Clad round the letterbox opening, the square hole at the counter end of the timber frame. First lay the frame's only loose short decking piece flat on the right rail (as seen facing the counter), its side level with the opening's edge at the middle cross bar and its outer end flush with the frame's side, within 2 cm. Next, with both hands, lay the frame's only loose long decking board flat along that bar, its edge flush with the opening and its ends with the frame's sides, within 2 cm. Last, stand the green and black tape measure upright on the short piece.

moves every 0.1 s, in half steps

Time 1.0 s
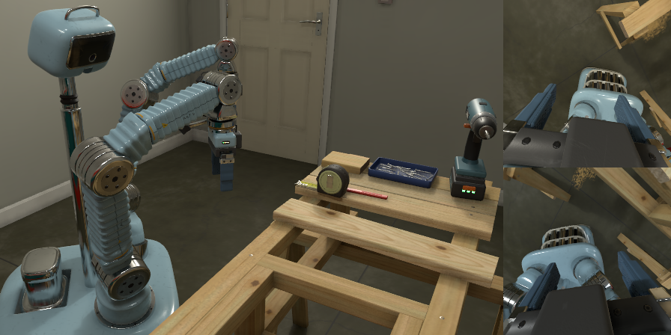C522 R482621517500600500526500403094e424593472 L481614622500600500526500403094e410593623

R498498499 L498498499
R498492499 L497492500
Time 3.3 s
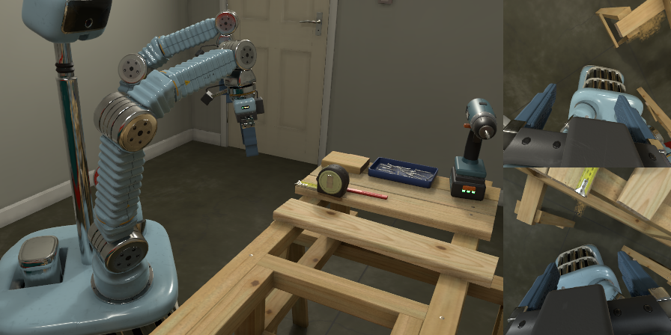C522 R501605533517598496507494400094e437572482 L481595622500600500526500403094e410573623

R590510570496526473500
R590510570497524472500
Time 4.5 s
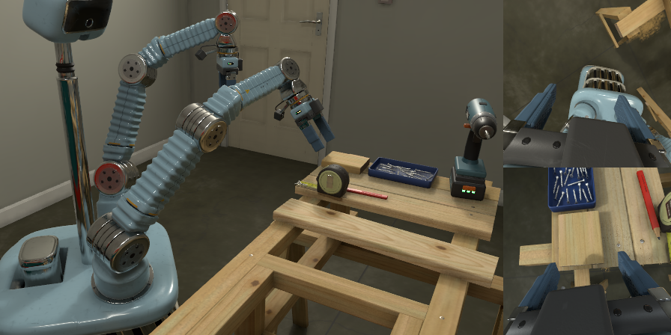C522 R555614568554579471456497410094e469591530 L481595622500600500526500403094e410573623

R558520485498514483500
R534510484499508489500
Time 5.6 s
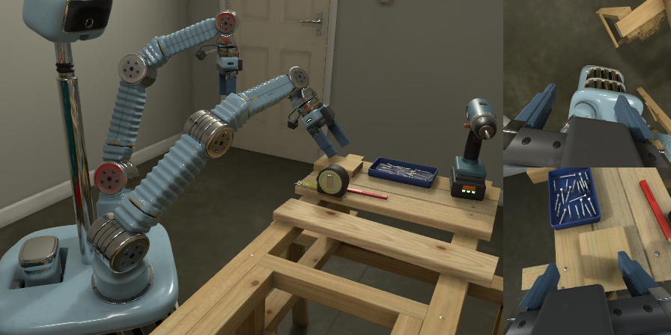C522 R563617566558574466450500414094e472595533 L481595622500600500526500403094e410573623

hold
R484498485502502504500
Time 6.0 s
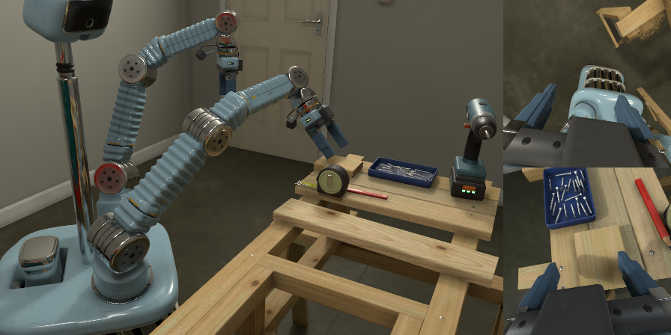C522 R561617563556576467449500414094e471592530 L481595622500600500526500403094e410573623

R471502469507500508500
R481504479
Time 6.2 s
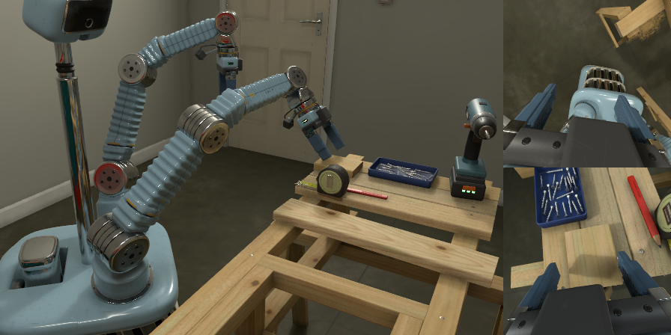C522 R558617560554578468449500414094e469589525 L481595622500600500526500403094e410573623

hold
hold
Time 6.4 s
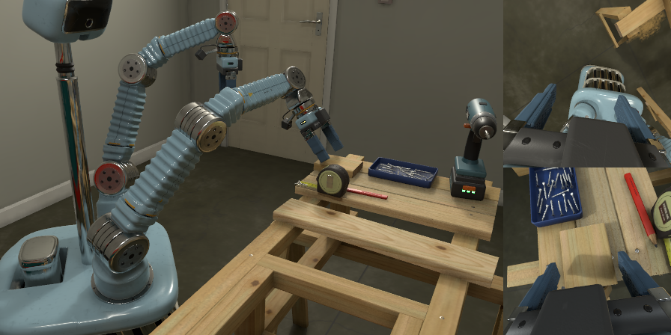C522 R557618559553579469449501414094e468588523 L481595622500600500526500403094e410573623

hold
hold
R500498497
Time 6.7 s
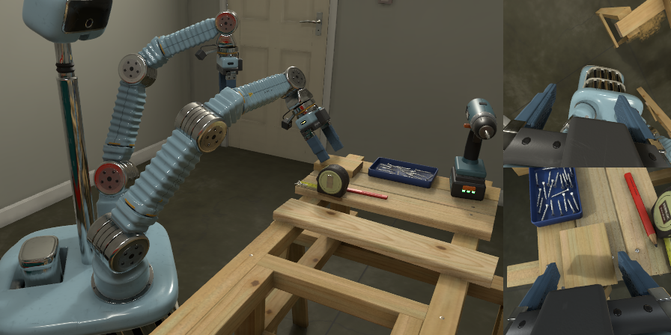C522 R557618559553579469449500414094e468588523 L481595622500600500526500403094e410573623

R504500495499500502500
R508502496
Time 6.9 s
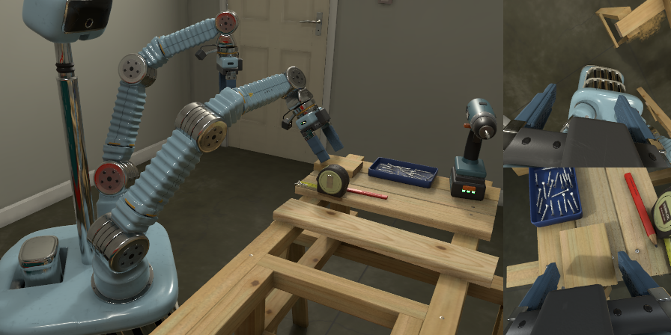C522 R557618559553579469449500414094e469588524 L481595622500600500526500403094e410573623

R509502495
R509502495500498500500
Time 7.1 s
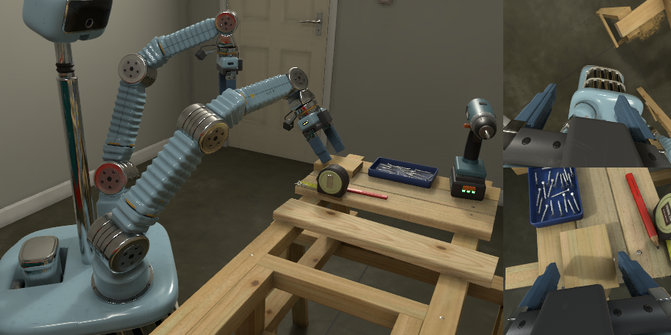C522 R558619559553579468449499414094e470589524 L481595622500600500526500403094e410573623

R508502493
R507506495
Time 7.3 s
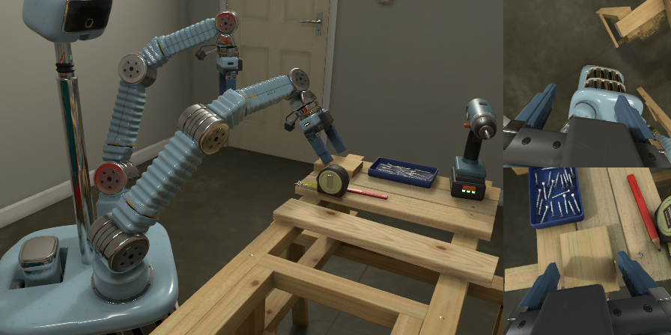C522 R559619558553579469450499414094e470589524 L481595622500600500526500403094e410573623

R504508495
R503510497
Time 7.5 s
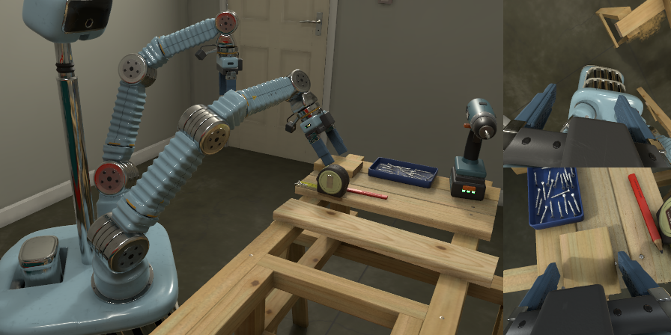C522 R560620558553579469450499414094e470589524 L481595622500600500526500403094e410573623

R500508497
R500508497
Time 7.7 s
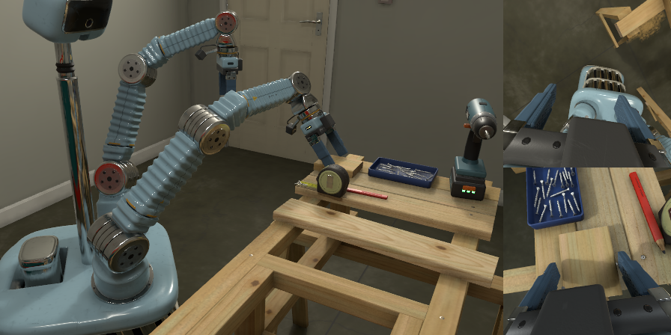C522 R560622558553579469450499414094e470589523 L481595622500600500526500403094e410573623

R498508499
R498510499
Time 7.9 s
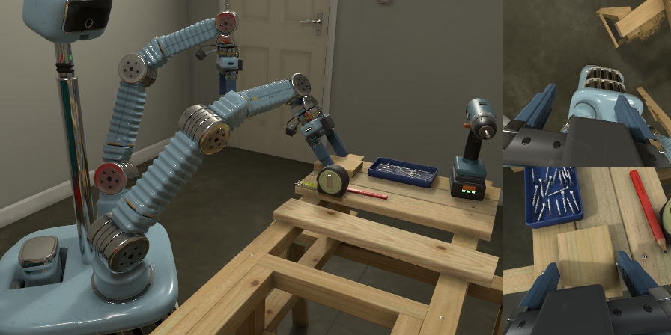C522 R560623558553579469450499414094e470589523 L481595622500600500526500403094e410573623

R498510499
R498508499
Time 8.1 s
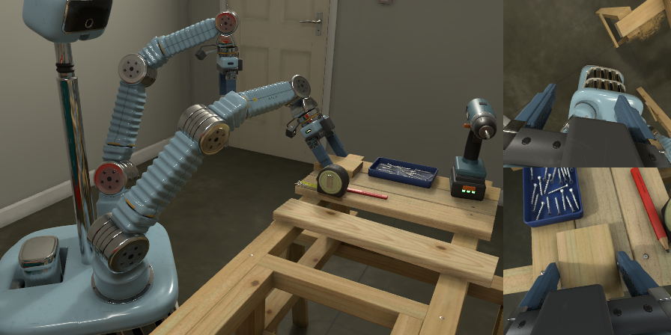C522 R560624558553579469450499414094e470589523 L481595622500600500526500403094e410573623

R498504499
hold
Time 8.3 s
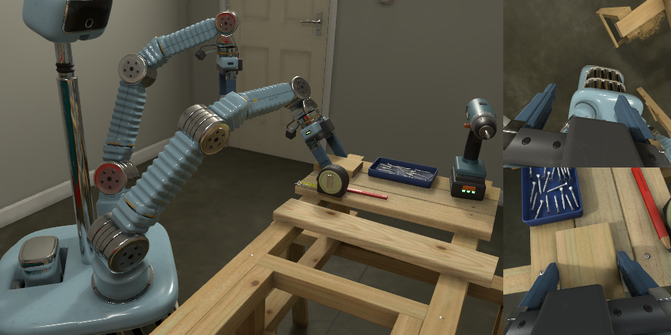C522 R560625558553579469450499414094e470589523 L481595622500600500526500403094e410573623

hold
R498498499500500500476
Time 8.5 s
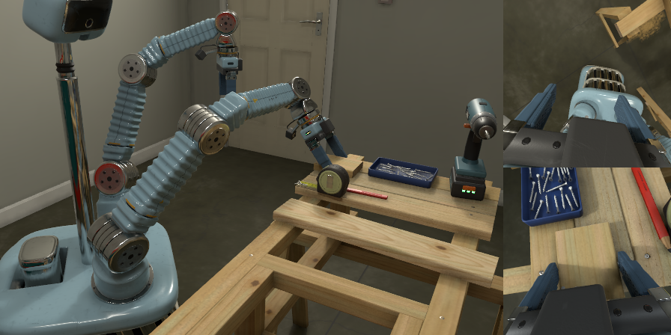C522 R560625558553579469450499414094e470589522 L481595622500600500526500403094e410573623

hold
hold
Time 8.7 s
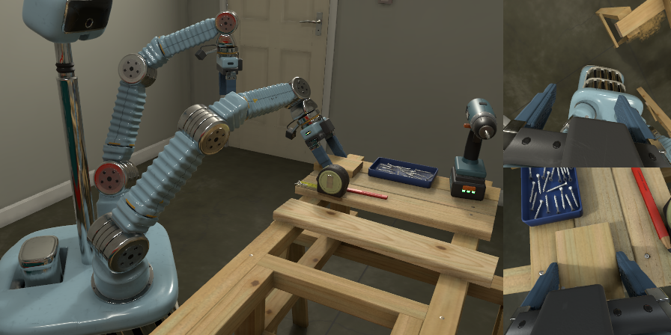C522 R560625558553579469450499414089e470589522 L481595622500600500526500403094e410573623

hold
R498496499
R498492499
R498488499
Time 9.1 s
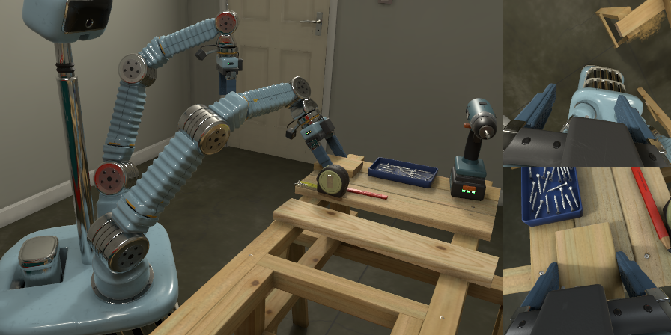C522 R560625558553579469450499414089e470589523 L481595622500600500526500403094e410573623

R498484499
R498482499
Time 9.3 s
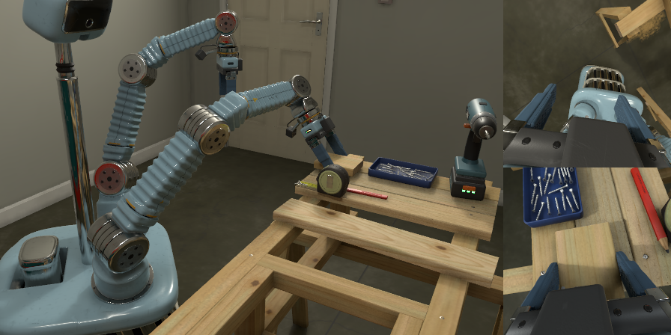C522 R560623558553579469450499414089e470589523 L481595622500600500526500403094e410573623

R498482499
R498482499
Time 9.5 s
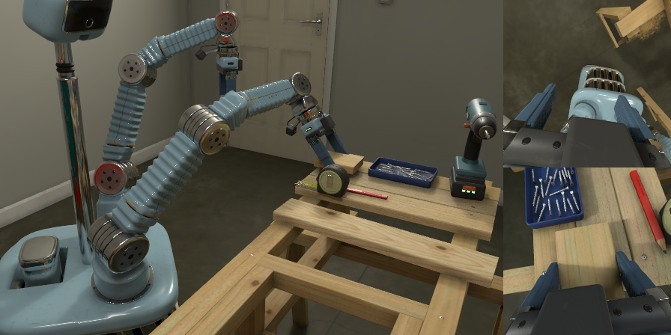C522 R560622558553579469450499414089e470589523 L481595622500600500526500403094e410573623

R498484499
hold
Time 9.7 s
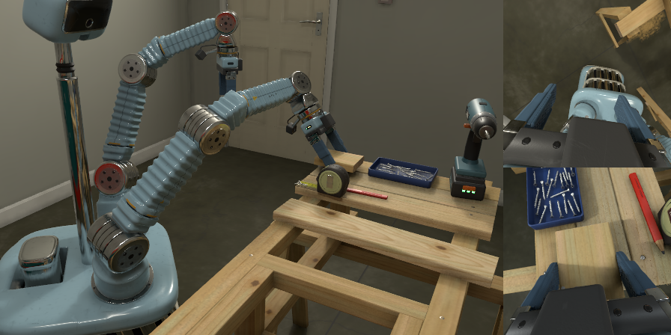C522 R560621558553579469450499414089e470589524 L481595622500600500526500403094e410573623

hold
hold
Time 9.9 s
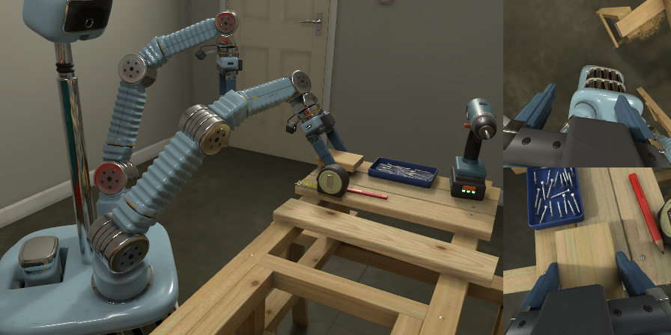C522 R560621558553579469450499414089e470589524 L481595622500600500526500403094e410573623

R477494500 L502504481493498497500
R452490499 L507512462485498493500
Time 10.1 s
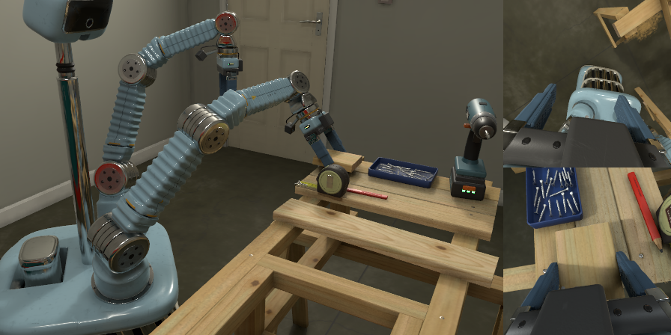C522 R559621558553579469450499414089e470588523 L481595621500600498526498403094e410573623

R427486498 L509516448479498491500
R417488492 L511518442475498490496
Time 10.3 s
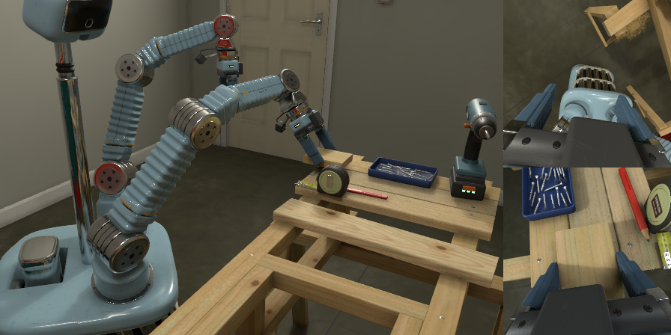C522 R550619558553579469450499413089e465584520 L482598615504599490527489404092e408573623

R408488474 L511518439473496489500
R404488453 L512518438473496489500
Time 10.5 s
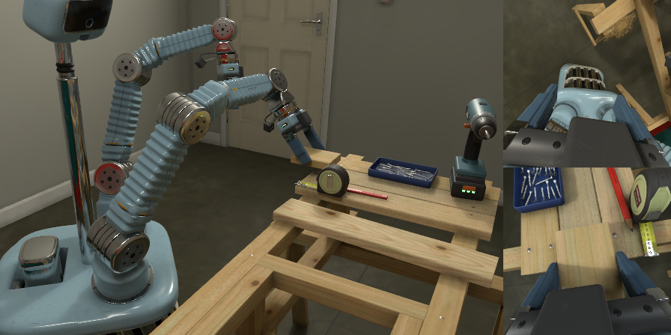C522 R541619555553578469450499413089e459580515 L484600609508598481527479406090e405573624

R413490427 L512518438473496489500
R424496410 L512518438473496489496
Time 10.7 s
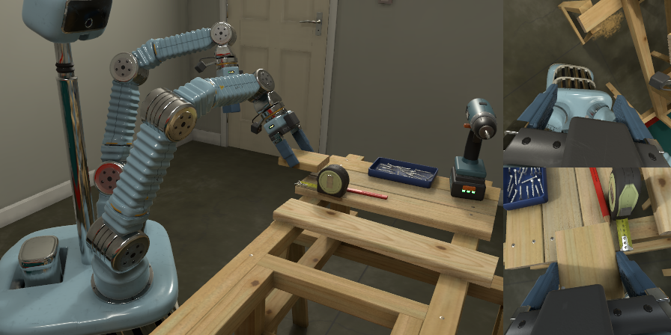C522 R533618548554578469450500413089e453575506 L485602603512595472528470409086e403573624

R433498399 L511518439473498489500
R436498394 L511518439473498489500
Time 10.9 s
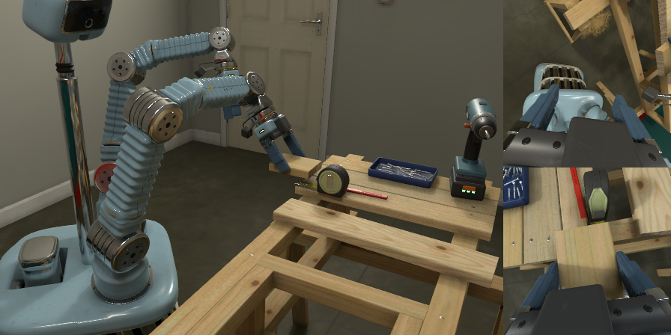C522 R527618538554579469450500413089e446573496 L486604597515592464527461412086e401573625

R442496394 L512518440473496489500
R442496391 L514518439472496490495
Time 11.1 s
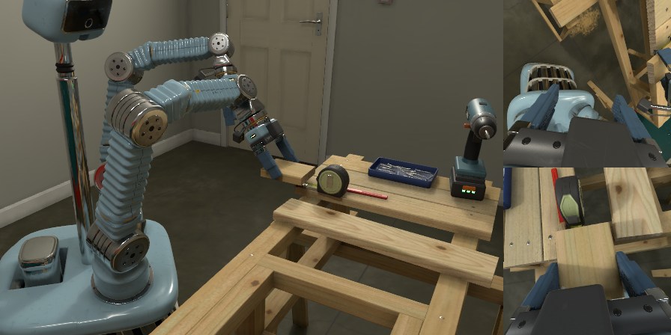C522 R521618527553579469450500413089e439572487 L487606591519588456527453416081e399572625

R446498389 L514516439473496489500
R451498388 L512516440473498489500
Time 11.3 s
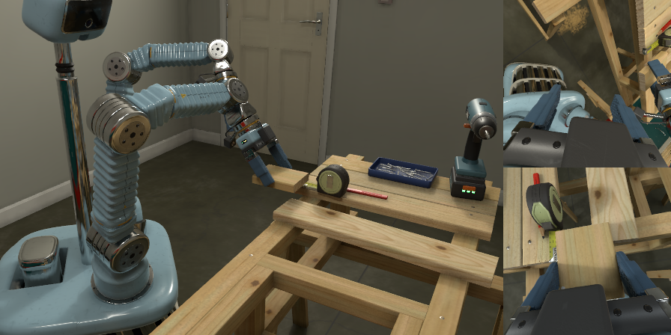C522 R516619517553579469450500413089e432572478 L489608585522583449526445421081e398572625

R458498386 L512516440473498489500
R462498384 L512516440473496489496
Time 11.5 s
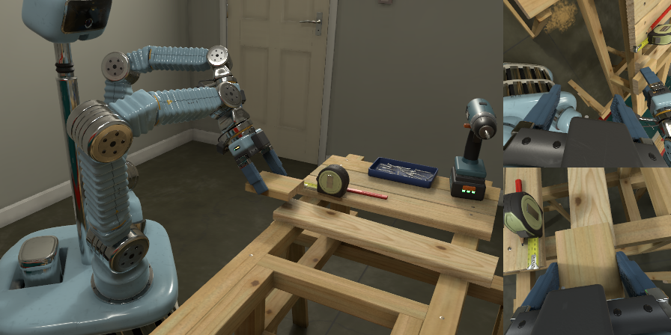C522 R512619506553579469450500413089e425574470 L490610580525577442525437427077e397572625

R466500383 L512516440473496489500
R466500383 L511516442473496489500
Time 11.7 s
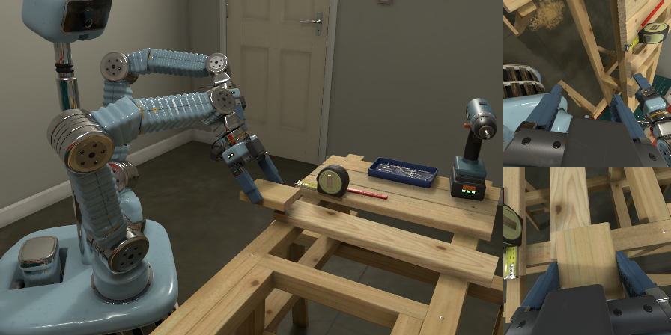C522 R509619494553579469450500413089e418576463 L492612574529571436523430433077e396572626

R468500384 L511516442473498489500
R468500384500500500500 L511516442473498489496
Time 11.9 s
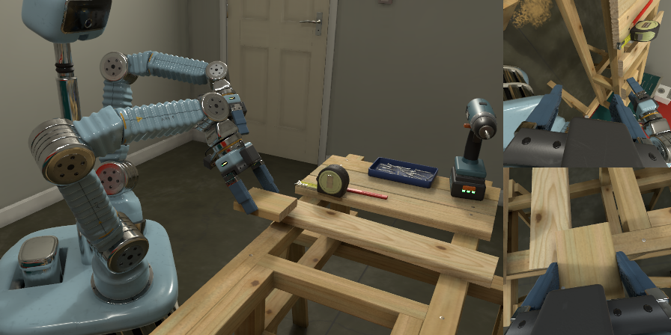C522 R506619483553579469450500413089e410580458 L493614568532564430521423440073e396572626

R467500385 L511516442473496489500
R467500385 L513514443473496489500
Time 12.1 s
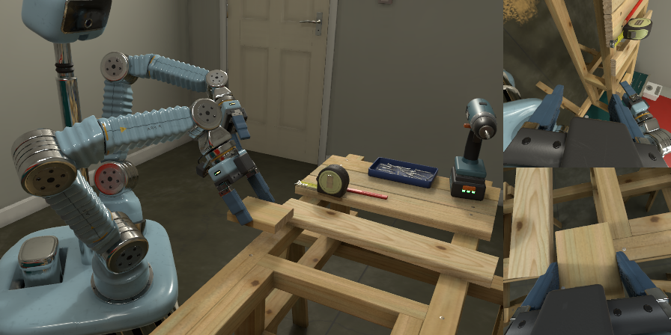C522 R504620474553579470450500413089e403584454 L494615564534558426520419445073e396572625

R467500385 L513514443472496487500
R468500387 L511514445473496489496
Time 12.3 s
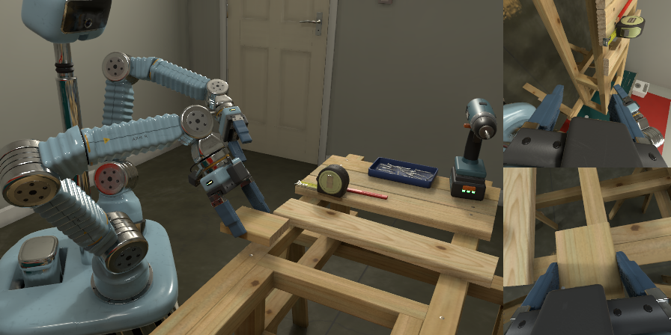C522 R500620460553579470451500413089e397588450 L496617557538548421517412455069e398572625

R467506391 L510516444473496489500
R467514401e453542475 L510516444473498489497
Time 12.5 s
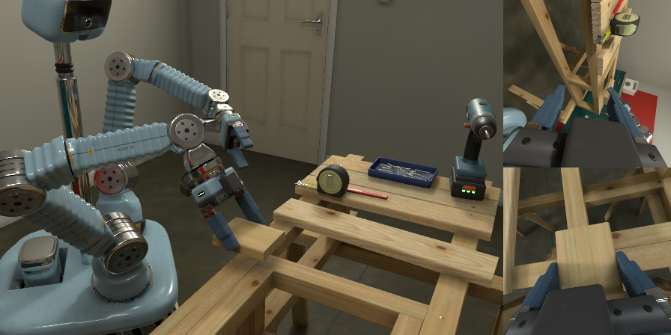C522 R497622449553579470450500413089e392592448 L497619551540539417514408463066e400572625

R469520418e459540477 L510514446473498489500
R472526433e465534482 L510514446473496489500
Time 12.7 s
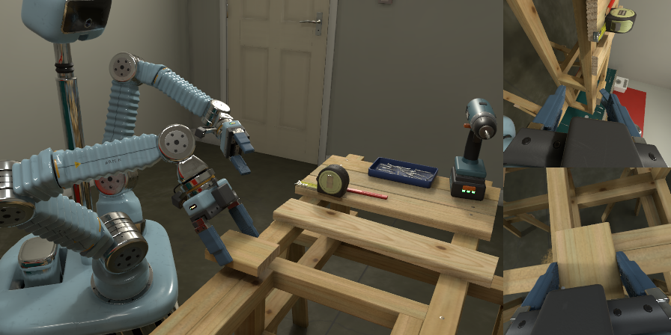C522 R495623443553579470451500413089e387596445 L498620547542532415511405470066e403573624

R475526451e472526490 L510514446473496489500
R481526466 L510514449473496489496
